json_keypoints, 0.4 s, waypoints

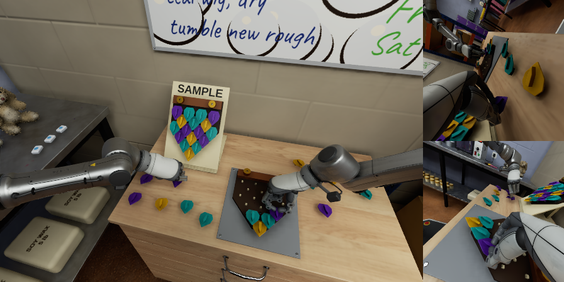R 472 -162 29, -24 4 -97, 22 98 -2, 0, tips 18 39 121, 20 58 122, 7 49 68, -11 47 60. L 564 170 35, 48 -14 -87, 16 98 -7, 0, tips 18 -41 122, 19 -60 123, 7 -49 67, -12 -47 60. Base. Camera 134 9 636, 72 7 -69, 9 -100 0
{"right": {"points": [500.4, -166.8, 145.5, 469.8, -172.0, 29.2, 474.2, -152.5, 28.9], "thumb": [17.9, 39.1, 121.1], "index": [19.6, 58.1, 121.8], "middle": [7.4, 48.6, 67.7], "ring": [-10.7, 46.9, 60.3]}, "left": {"points": [507.1, 187.4, 139.2, 566.1, 180.0, 34.5, 562.9, 160.3, 36.0], "thumb": [18.1, -41.3, 122.0], "index": [19.2, -59.6, 122.9], "middle": [7.1, -48.7, 67.5], "ring": [-11.6, -46.8, 60.2]}, "base": [0.0, 0.0, 0.000]}

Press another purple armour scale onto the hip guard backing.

{"right": {"points": [503.2, -168.6, 157.6, 472.5, -174.6, 41.2, 477.2, -153.8, 40.8], "thumb": [17.7, 36.4, 121.2], "index": [20.4, 60.7, 122.2], "middle": [7.4, 48.2, 68.0], "ring": [-10.7, 46.2, 60.6]}, "left": {"points": [503.5, 136.2, 185.1, 552.1, 132.5, 75.0, 549.3, 112.7, 76.2], "thumb": [20.7, -65.1, 110.6], "index": [24.3, -38.6, 109.8], "middle": [7.1, -48.9, 67.6]}, "base": [0.2, -0.1, 0.000]}
